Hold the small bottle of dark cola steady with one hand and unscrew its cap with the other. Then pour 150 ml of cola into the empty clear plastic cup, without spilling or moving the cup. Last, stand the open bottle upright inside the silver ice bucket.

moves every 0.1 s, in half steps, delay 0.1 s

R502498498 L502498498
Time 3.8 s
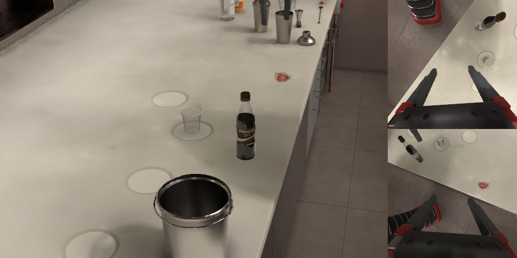C529 R622647754457590491499510600080e694601740 L562656714500600500411500454080e607592695

R504502498 L502500498
R504508498e496510502 L502506498e496510502
R502520498e498520502 L502518498e496522502
R502532498e496534502 L504532498e498534502
R502546498e498546502 L502546498e496544500
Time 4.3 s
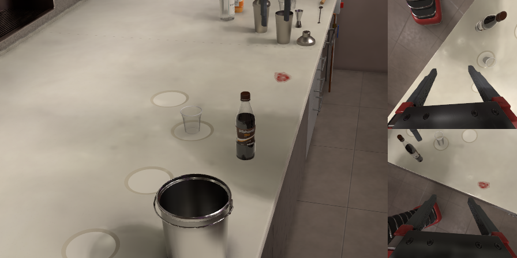C529 R622649754457590491499510600080e694603740 L562659714500600500411500454080e607595695

R502558498e498558502 L502558498e496554500
R502568498e498568502 L502568498e496564500
R502572498e498570502 L502572498e496568500
R502570498e498570502 L504570500e498570502
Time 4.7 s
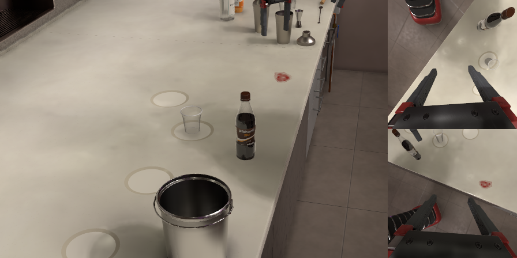C529 R622659754458590491499510600080e694613740 L562669714500600500411500454080e607604695

R504566498e498566502 L502564500e498568502
R502562498e498564502 L502560498e498564502
R502560498e498562502 L502560498e496562502
R502556498e498558502 L502556498e496558500
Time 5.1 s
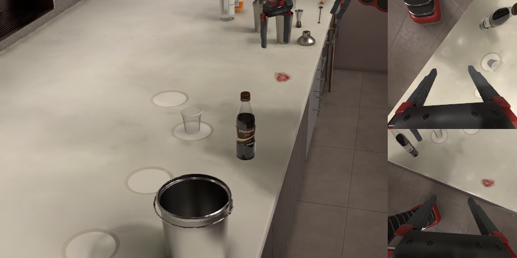C529 R622669754458590491499510600080e694621740 L562678714500600500411500454080e607612695

R502556496e498558502 L502556498e498560502
R502554498e498556502 L502554498e498558502
R502556498e498558502 L502556498e496558502
R502550498e498554502 L502550498e496550500
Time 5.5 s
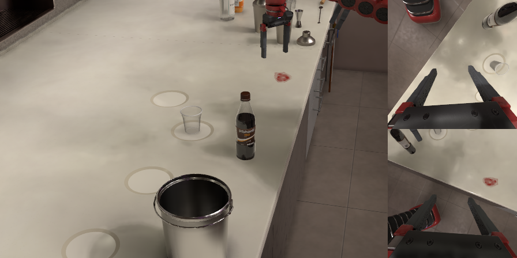C529 R622679754458590491499510600080e694632740 L562688714500600500411500454080e607624695

R502554498e498558502 L502554498e496554500
R502556498e498558502 L502554498e496556500
R502560498e498562502 L502558498e498562502
R502562498e498564502 L502562498e498564502
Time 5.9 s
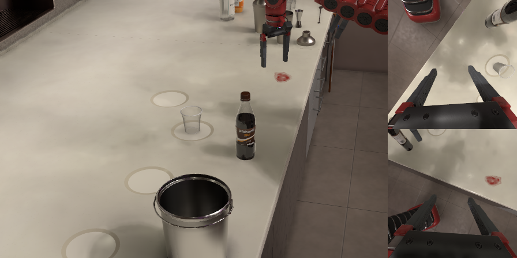C529 R622688754457590491499510600080e694641740 L562697714500600500411500454080e607632695

R502554498e498558502 L502556498e496556500
R502554498e498556502 L502554498e496554500
R502554498e498558502 L502554498e496556502
R502554498e498556502 L502554498e498558502
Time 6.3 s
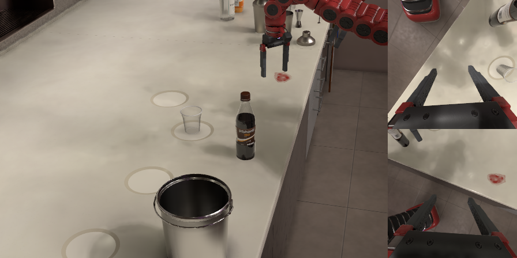C529 R622696754457590491499510600080e694648740 L562705714500600500411500454080e607639695

R502548498e498552502 L502548500e498554502
R502538498e496544504 L502538498e496544500
R502524498 L502524498e494532503
Le496514500
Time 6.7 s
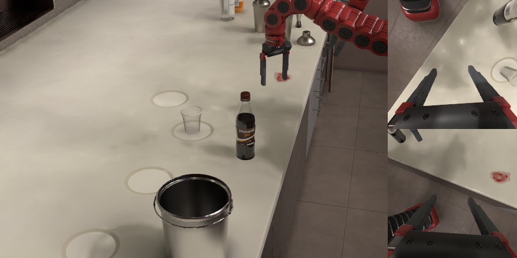C529 R622703754457590491499510599080e694656740 L562713714500600500411500454080e607648695

Re498506502 Le498504502
L504500498
R504500500
hold
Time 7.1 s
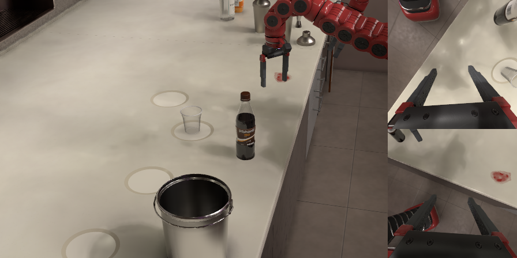C529 R622704754457590491499510600080e693658740 L562714714500600500411500454080e607649695

hold
hold
R495496493502498500500 L491500493502500502500
R486494484504496502496 L478500486504498504500e481516492
R472488469506492501500e489496493 L453502475509496507500e467532478
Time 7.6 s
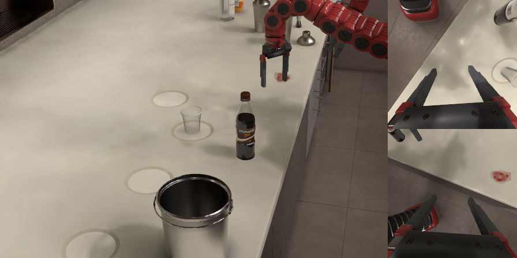C529 R622704754458590491499510600080e693658740 L562714714500600500411500454080e607650695

R460484454510488501493e465494476 L429504462513494511500e458534465
R447480440512482503500e448494468 L407504448516494512500e446526450
R435476427514478502500e459500475 L392504438518494516500e436526439
R428474422514478502500e432494456 L383498429520492518500e431520429
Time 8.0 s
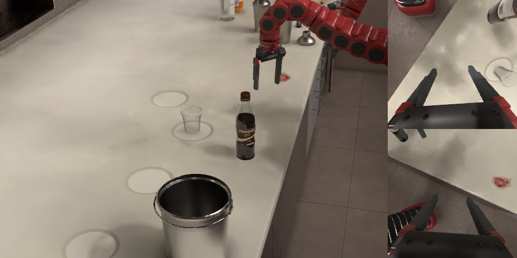C529 R617702748457590492494506600073e689657736 L553715710496600505412499452080e602654690

R428472418516478502496e432486452 L378494424522492518500e430516422
R426472418516478502500 L380490419524492517500
R428472418517476504500 L382486417524492517500
R428472418517476506500e462480468 L387480413524492517500e427516406
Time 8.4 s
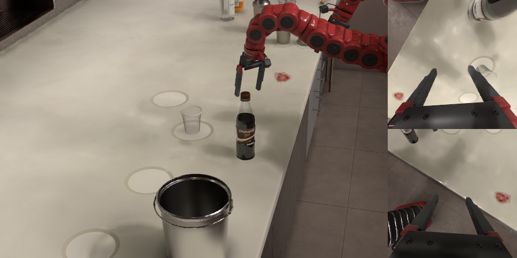C529 R606699736457590494482497598069e679656729 L535714699487598515415497448080e591656679

R430472418517476506495 L389476410524492517500e428520402
R430474418519478506500 L394478406526492515500
R430478418519478504500 L394482406528492517500
R432474415519478506500 L402484401528492517500
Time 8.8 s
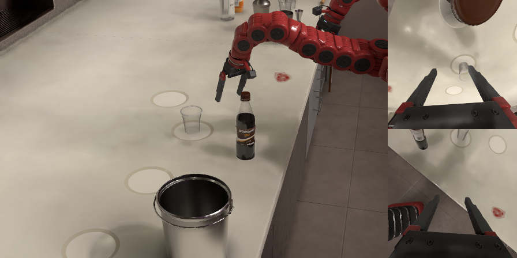C529 R594695724455589496469488594064e671650721 L518712685479594526417497444080e581657664

R432472415519478506496 L411486396530494519500
R434472415519478508500 L429492390530494519500
R434474417517478508497 L444500386530496519500
R443476426515482506500 L472506395528496517500
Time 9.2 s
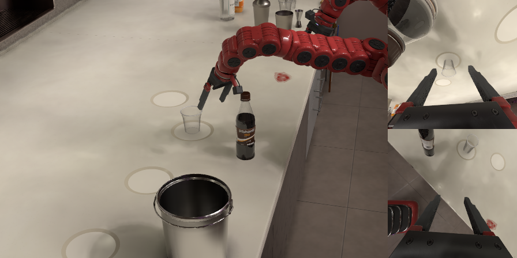C529 R583691711453588500459478589060e663646710 L503710670470587539419499441080e573654646

R452480435513484507500 L492508410524498517500
R461482446513486505500 L507512423520500516500
R466482452511488505500 L512510432516500514500
R473482455510490503500e450534449 L521510441514500513500e516676391
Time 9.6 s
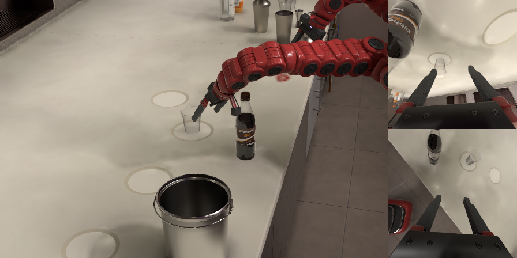C529 R575688700450587502451471582057e656644702 L499712655462578550420500440080e574657632

R475484459510492503497e454532453 L528512448513500511500e518702363
R477484460508492501497e460520454 L539516457511502511500e527704348
R480488464508492501500e471500459 L566538478511514509500e542696342
R481482462510492499500e473484459 L602562494513522509500e566698321
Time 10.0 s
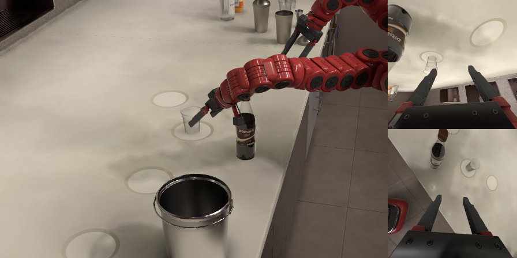C529 R570686693449586503447466578054e650648694 L495708641452571551426498433080e575667622

R481476456512490499500e474472451 L633578497519526508500e596686302
R480474452512490497500e474466447 L652584488523522509500e617672291
R485474455510492497500e479468454 L664578487529516511500e634656303
R492478463506494499500e484476464 L662564491536510512500
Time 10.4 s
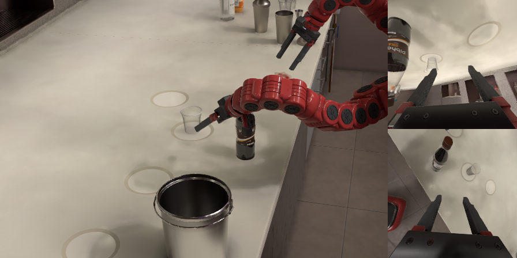C529 R567683687450586505443463573054e646645687 L503712637448565555423493437080e583689599

R497484478504496500500e489486477 L650544511540506515500e638636385
Re495494489 L636528526538502518500e629626433
L619516538537500520500e619612464
R502498498 L602506542532500518500e609588487
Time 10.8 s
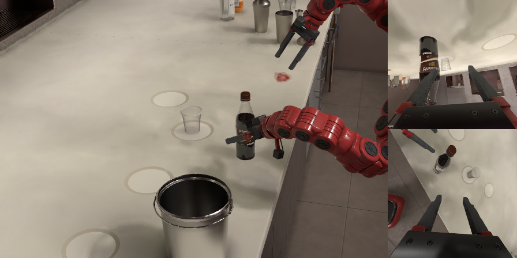C529 R565681683451587506441461571054e644642683 L527722637445552566422497438080e606709577

L577500539528500515500
L556498532521500510500
L533498520
L517494510508502503500
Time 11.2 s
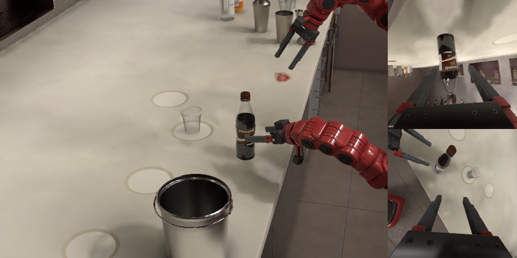C529 R565681683451587506440461570054e644642682 L540724644441537571423499437080e622720576

hold
hold
hold
hold
